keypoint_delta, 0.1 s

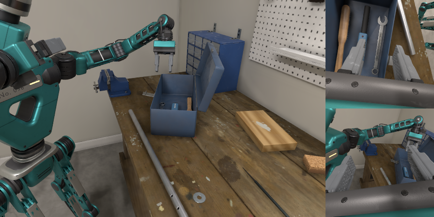R -281 128 494, 5 7 100, 92 -39 -2, 94. L 4 312 935, -5 88 -48, -99 0 11, 50. Camera 549, 0 48 88, 100 0 0

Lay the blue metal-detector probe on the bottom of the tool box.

R500500500 L497498500498500500498501500
